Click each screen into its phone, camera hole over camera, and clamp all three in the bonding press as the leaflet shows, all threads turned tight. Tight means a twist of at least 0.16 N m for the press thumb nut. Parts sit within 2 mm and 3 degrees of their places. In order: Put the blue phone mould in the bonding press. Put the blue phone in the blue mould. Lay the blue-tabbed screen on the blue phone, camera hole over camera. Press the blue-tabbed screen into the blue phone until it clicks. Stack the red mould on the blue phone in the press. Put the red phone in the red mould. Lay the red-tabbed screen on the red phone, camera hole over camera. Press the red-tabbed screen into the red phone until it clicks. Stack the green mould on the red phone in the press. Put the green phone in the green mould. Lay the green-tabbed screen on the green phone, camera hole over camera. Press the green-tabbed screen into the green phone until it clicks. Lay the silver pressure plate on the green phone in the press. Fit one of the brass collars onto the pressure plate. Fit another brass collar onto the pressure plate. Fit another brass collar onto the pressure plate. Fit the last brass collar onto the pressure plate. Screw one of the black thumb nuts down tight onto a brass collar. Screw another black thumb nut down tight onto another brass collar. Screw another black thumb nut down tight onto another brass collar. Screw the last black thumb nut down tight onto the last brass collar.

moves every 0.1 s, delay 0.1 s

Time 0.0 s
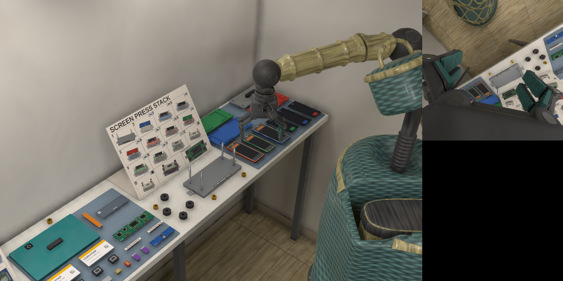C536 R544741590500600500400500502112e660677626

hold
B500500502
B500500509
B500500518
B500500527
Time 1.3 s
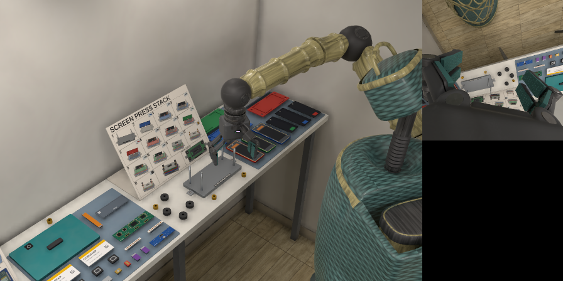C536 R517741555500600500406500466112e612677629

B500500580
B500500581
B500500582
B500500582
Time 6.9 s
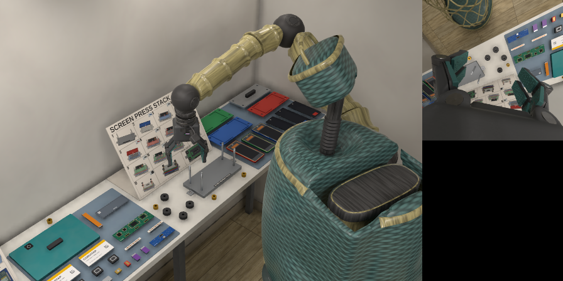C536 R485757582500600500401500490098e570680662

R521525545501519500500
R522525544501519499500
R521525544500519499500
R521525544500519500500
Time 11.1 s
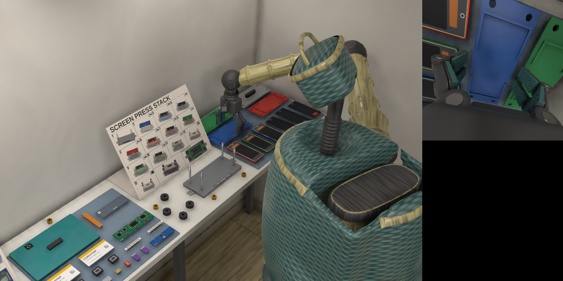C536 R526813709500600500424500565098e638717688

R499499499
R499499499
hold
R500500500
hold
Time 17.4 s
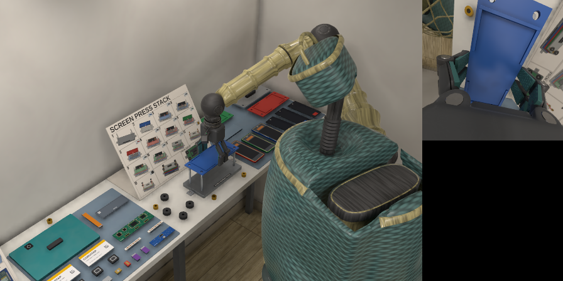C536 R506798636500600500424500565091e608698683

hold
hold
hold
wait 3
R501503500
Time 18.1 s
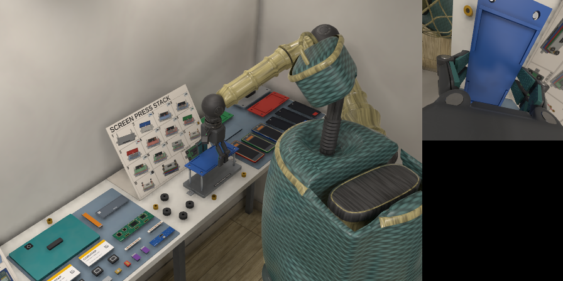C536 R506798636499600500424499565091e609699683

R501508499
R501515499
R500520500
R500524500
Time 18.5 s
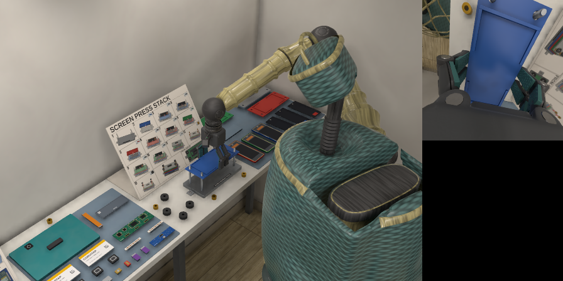C536 R506804636499600500424500565091e607701684

R500525500e493516503
R500523500e494515503
R500520500e494513502
R500515500e496509501
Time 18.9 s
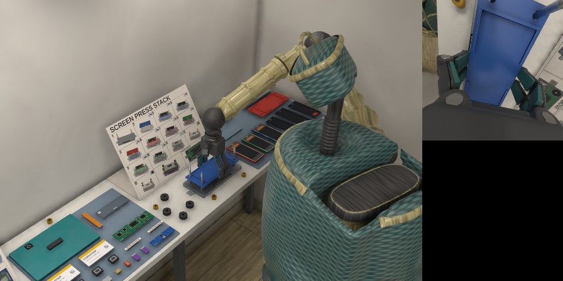C536 R506815636500600500424500565091e605708685

R500510500e498507501
R500506499
R500504499
R500502500
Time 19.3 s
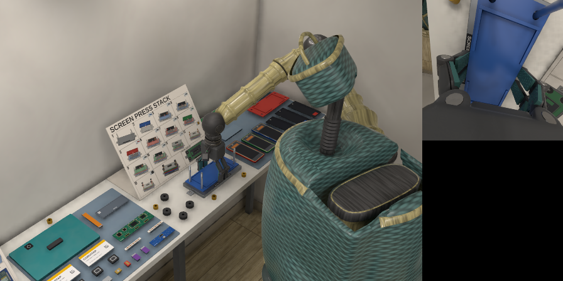C536 R506818636499600500424499565091e604710685

hold
hold
hold
hold
R500500500
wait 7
R500500500500500500512
hold
hold
hold
hold
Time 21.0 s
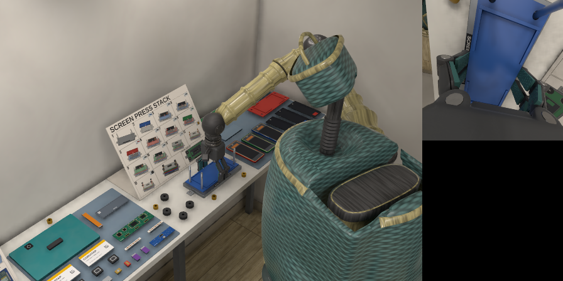C536 R506818636499600500424500565091e604710685

hold
hold
hold
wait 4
R500494499
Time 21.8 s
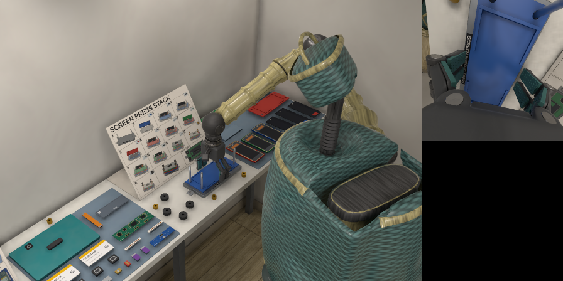C536 R506818636499600500424499565103e604710685

R500486499
R500472500
R500460500
R500451500
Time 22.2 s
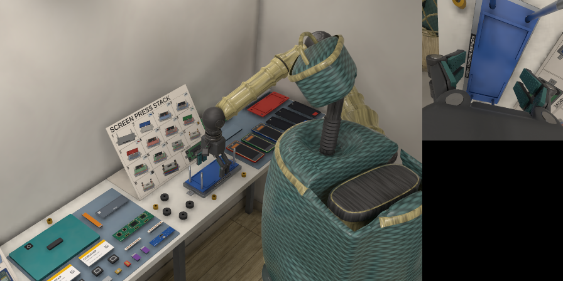C536 R506810636499600500424499565103e606706685

R502449502500501499479
R507456507500505499500e520480496
R513467514500510500500
R522482524500515500500
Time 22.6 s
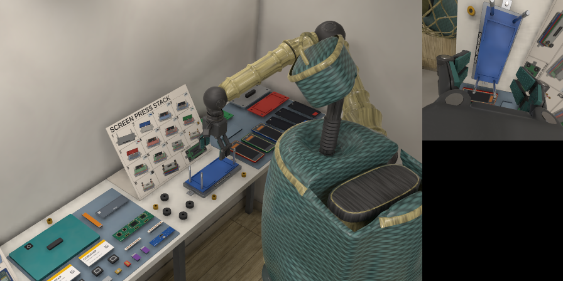C536 R509788639499600501429499570082e616694682

R529495532500520500500
R533504536500523500500
R535509538500524499500
R536511538500525499500
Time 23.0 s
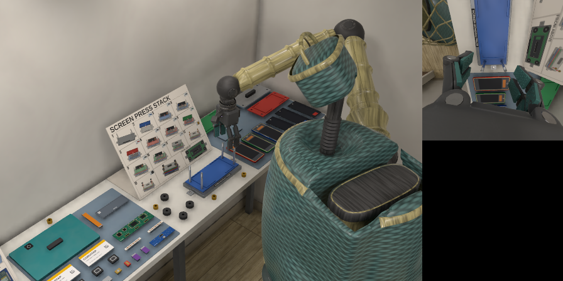C536 R521788652499600500451499587082e630693682

R536511539500525500500e544511499
R536511539500525500500e543512498
R537511539500525499500e540511497
R536510538500525499500
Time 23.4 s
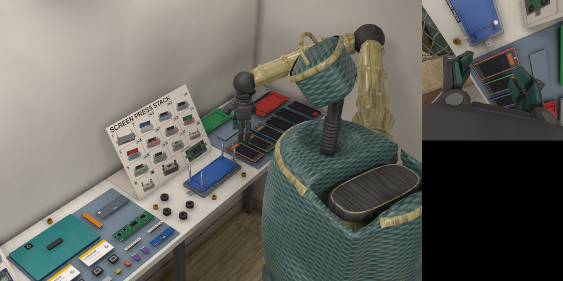C536 R537793669499600500488500599082e649698682

R536511538500525499500
R536511538501525499500
R536511539501525500500
R536511539501525500500
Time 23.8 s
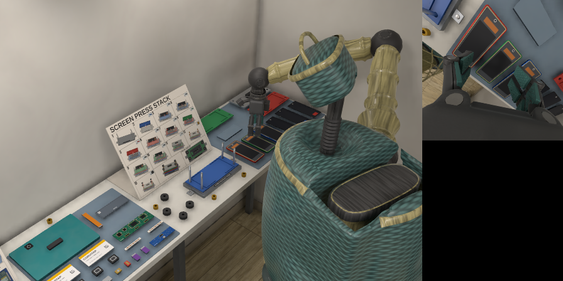C536 R553798686500600500526500597082e665702679

R535511537500524499500e528513493
R531512534500522499500
R526515529501519499500
R518521519501513499500
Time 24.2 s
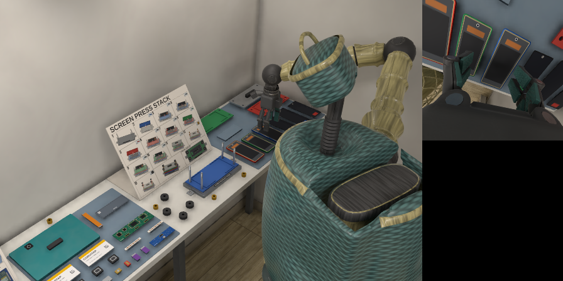C536 R569804703500600499560501580082e680708675

R510523510501507500500
R503518504
R501510501
hold
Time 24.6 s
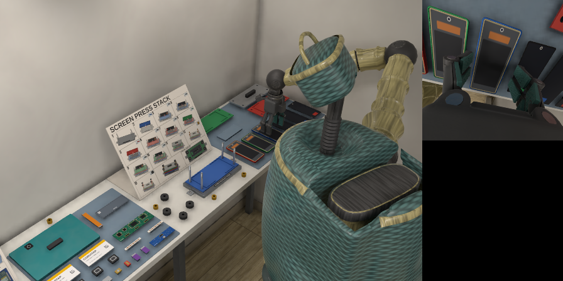C536 R571812706500600500565500576082e680711676

R499500499
hold
hold
hold
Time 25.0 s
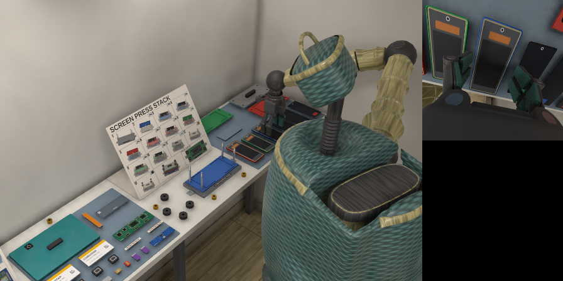C536 R571812706500600500565500576082e680711676

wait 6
R498504498
R497508497
R497510498500501500500
R498510499
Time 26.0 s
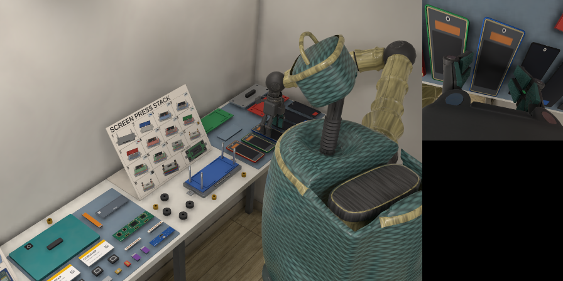C536 R571814706500600500565500576082e679712677

R499508499
R499505500
R499502500
hold
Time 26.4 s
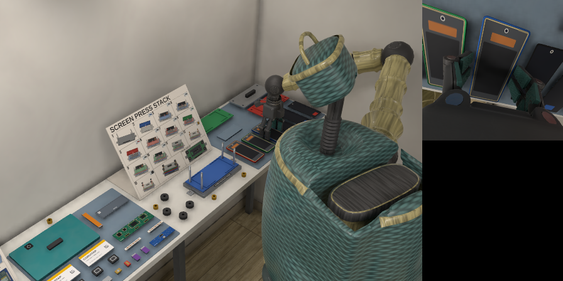C536 R570818706500600500566500576082e678713677

R500500499500500500480
hold
hold
hold
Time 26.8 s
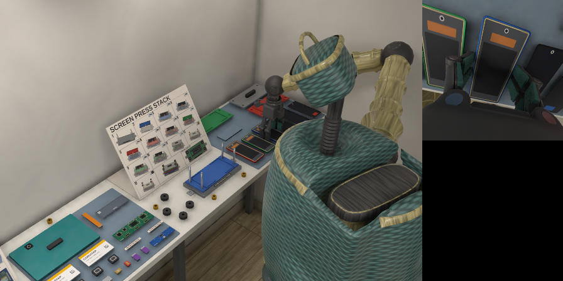C536 R570818706500600500566500576074e678713677

hold
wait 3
R499493500
R499485499
R498472498500501500500
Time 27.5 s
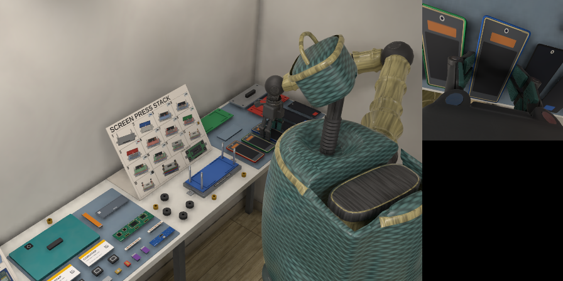C536 R570816706500600500566500575075e678712677

R495461495500503500500e504488495
R488459488500507500500e500486496
R481464480500512499500
R473473471500518499500
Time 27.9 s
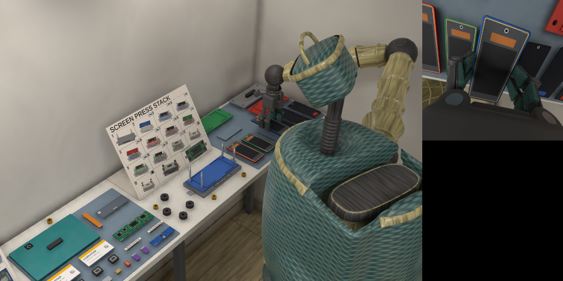C536 R567801702499600500571500570075e678705675

R467481464500522500500
R464487461500524500500
R464490461500525500500
R463491461499525500500e464484506
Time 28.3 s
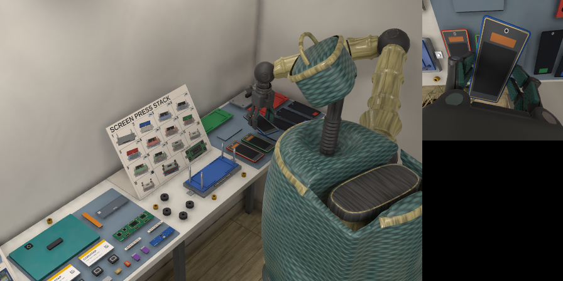C536 R555794689500600501588500547075e669698677

R464491460499525500500e463485505
R464490461500525500500
R464490461500525501500
R463490460500524501500
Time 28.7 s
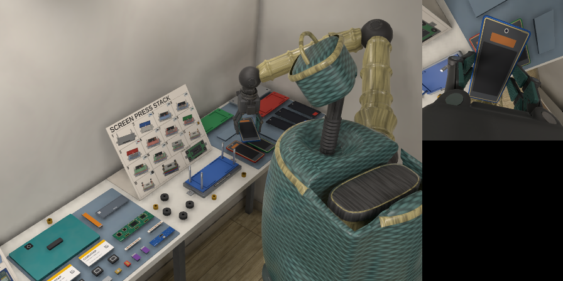C536 R539790672501600500599499510075e652690679

R463490460500524501500
R464491461500525500500e454481494
R464491461499525500500e455483493
R464493462499524501500e455483490
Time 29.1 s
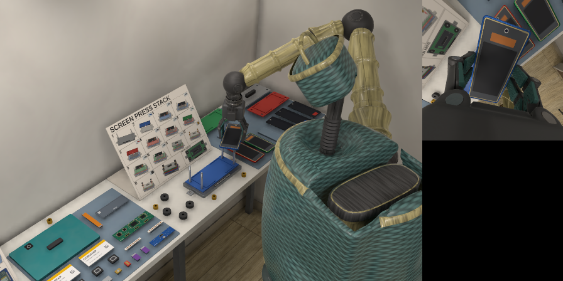C536 R524786655500600501596500473075e632681677

R466496464500523501500e455484488
R472507470500519500500
R479517477500515500500
R487527486500509501500
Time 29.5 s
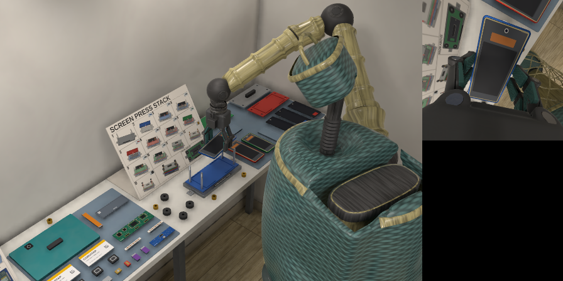C536 R508787638501600500580500440075e608674672

R494531493500505501500
R498533497
R500534499
R500532500e489518507
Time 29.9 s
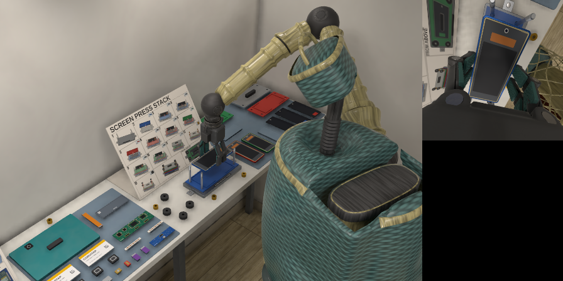C536 R506801635500600500576500435075e600680673

R500528501
R501519500
R500510499
hold
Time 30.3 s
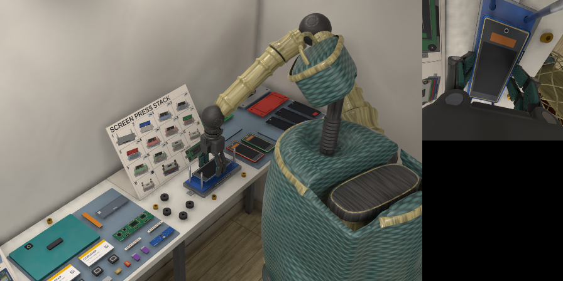C536 R506812635500600500576500435075e596685675

hold
hold
hold
hold
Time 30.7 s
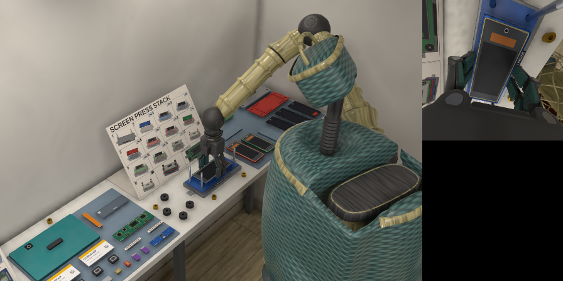C536 R506812635500600500576500435075e596685675

hold
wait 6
R501501500497500499500
R501502500495500498500
R501503500496500498500
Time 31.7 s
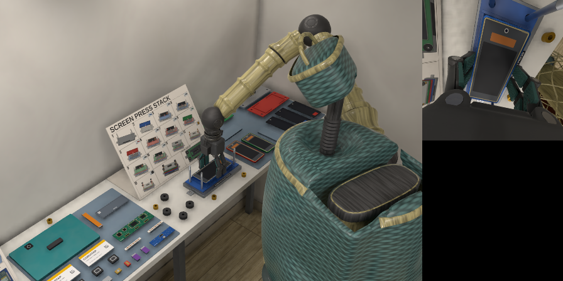C536 R506812635501600497576498435075e597686675

R500504500
hold
R500500500
R501501500501500499500
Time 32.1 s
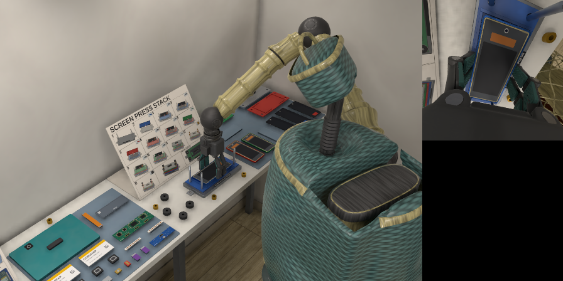C536 R506814635502600495576495435075e597689677

R500501500502500499500
R499500500
R498500501
R499501501502500501500
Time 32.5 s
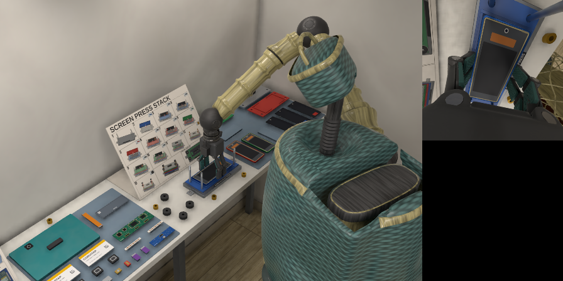C536 R506814636503600497576496435075e596688676

R500502500503500503500
R501501499503500503500
R501501499
hold
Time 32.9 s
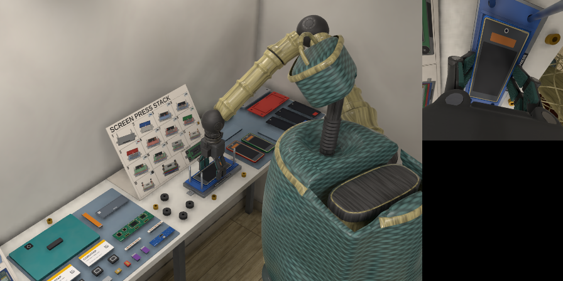C536 R506815636500600501576500435075e595686675

hold
R500500499500500500500
hold
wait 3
R500500500500500500510
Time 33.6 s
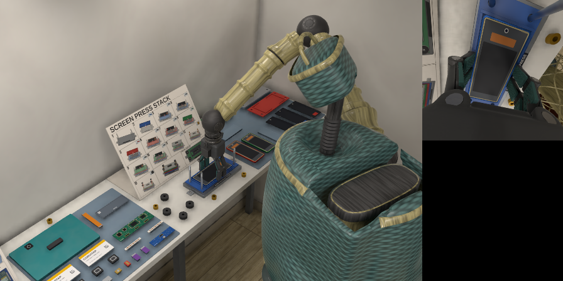C536 R506815636500600500576500435075e595687675

hold
hold
hold
hold
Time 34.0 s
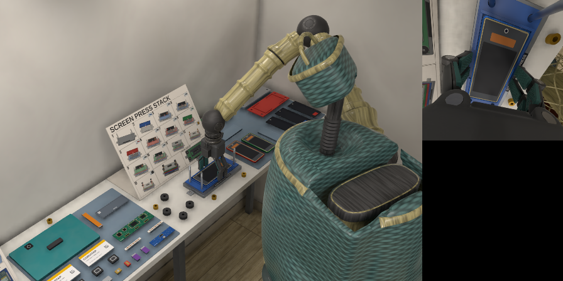C536 R506815636500600500576500435085e595687675

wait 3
R499493500
R499485500
R500472499
R501461500
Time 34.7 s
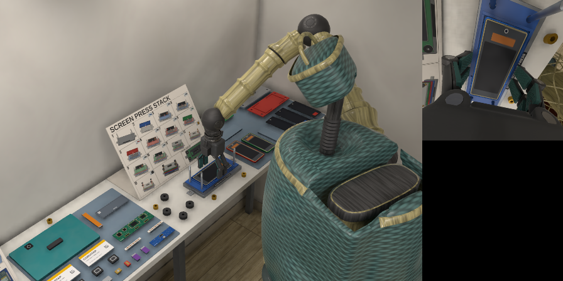C536 R506812636500600500576500435085e596685675

R504456504500498500500
R509457509500496500491
R516468518500492500500
R523481526499489499500e541503508
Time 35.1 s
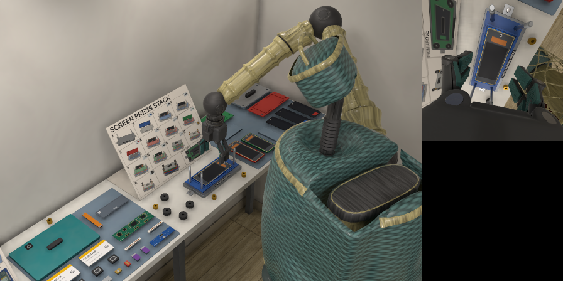C536 R508795638499600500578501437084e606676672

R530494534499486499500e544512511
R534502538500483500500e548516511
R536506539500482500500e548517509
R536506539500483499500e547517507
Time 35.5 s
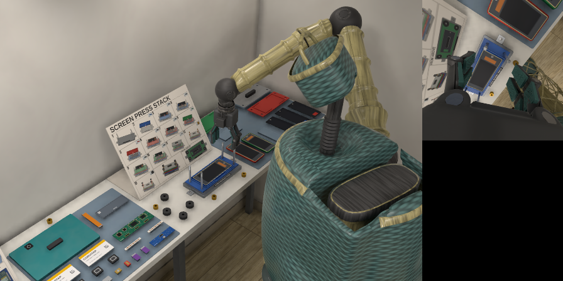C536 R520790651499600500589500455076e626680676

R536506540500483499500
R536507540501483500500
R537507540501483500500
R536506539500483499500
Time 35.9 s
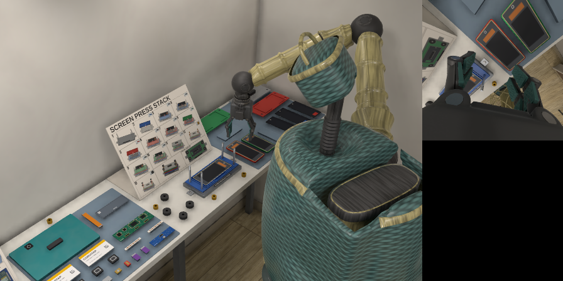C536 R536793669499600499598501480076e647687678

R535506539500483499500
R535507539501482499500e538518497
R536507539501482500500
R537506539500483500500
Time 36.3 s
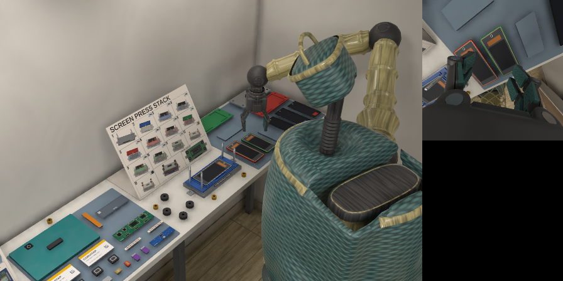C536 R551796686500600499600500506076e664695677

R536506539500483500500
R535506539501483499500
R535506539501483499500
R535505539500483500500
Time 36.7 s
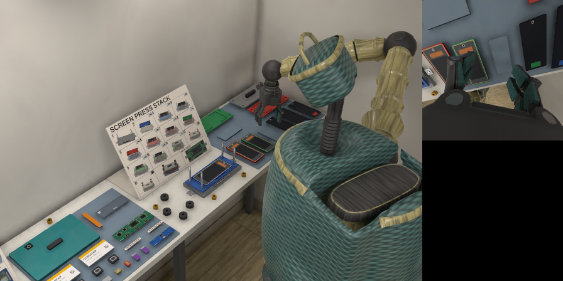C536 R568798703500600499595501532076e678702674

R536506539500483500500
R536506539501483500500e520515494
R535506539501482500500e517515495
R534506539501483499500e513512496
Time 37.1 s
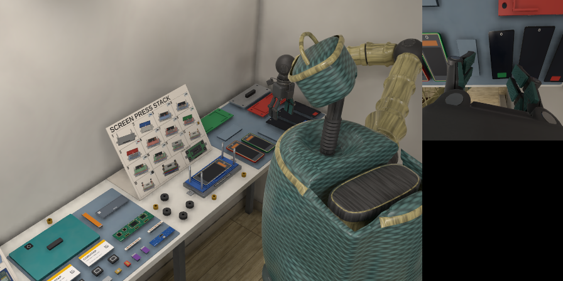C536 R585801723499600499581501558076e690710671

R531508535501485499500
R526511529501487500500
R518518519501491500500
R510522511501495499500
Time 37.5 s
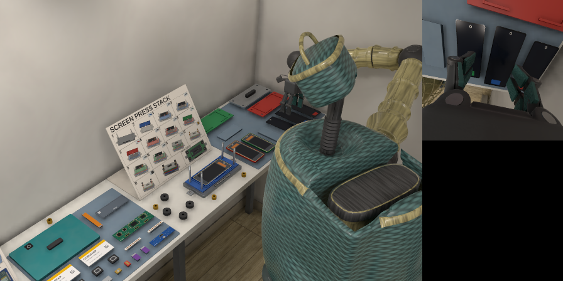C536 R598806737499600499567501574076e692714670

R503517505
R500509500
R499503498
hold
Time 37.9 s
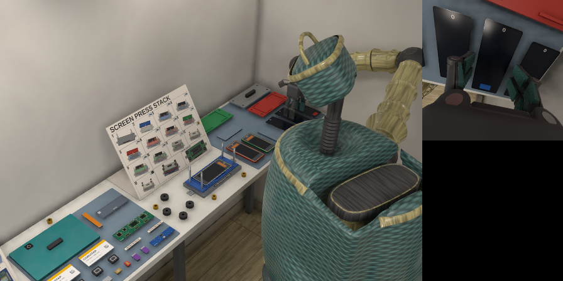C536 R600812739501600500565500576076e691716671

hold
hold
hold
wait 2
R499504500500500501500
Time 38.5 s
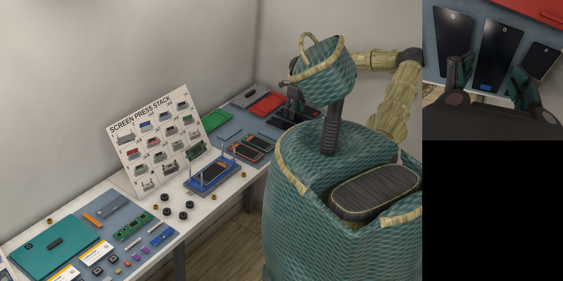C536 R600813739500600500565500576076e691716671

R498508501
R498510500
R498509500501501500500
R499507500
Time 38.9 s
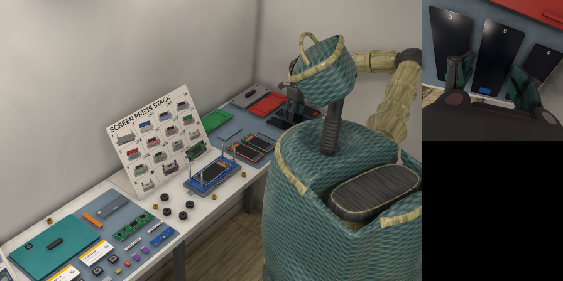C536 R599816739500600500565500576076e691716672

R500504499
hold
hold
R499499500500500500482
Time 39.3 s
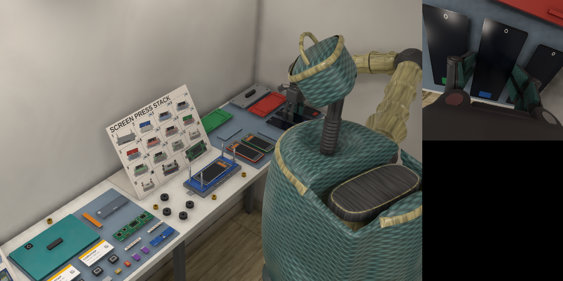C536 R599818739500600501566500576076e690717672

hold
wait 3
R500500499
hold
hold
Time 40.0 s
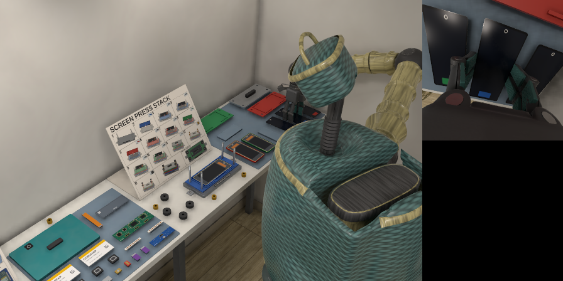C536 R599818739500600501566500576069e690717672

R499494499
R498487498500501500500
R493480492500503500500
R486477484500506500500
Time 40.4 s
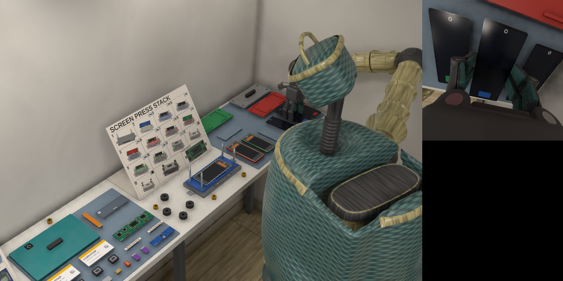C536 R599814739499600501566500575069e691716672

R476480474500511500500
R469485466499514499500
R465488462499516499500
R464488461500517500500e486490505
